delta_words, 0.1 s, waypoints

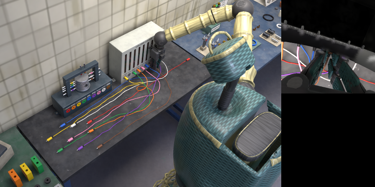R 192 1432 1541, -6 100 6, 72 0 69, 12. Base. Camera 2312, 5 74 67, 100 -7 0

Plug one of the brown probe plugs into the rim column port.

R left 8 up 4 away 8 tipaway 3 cw 1 tipleft 3 close 6 B500500501
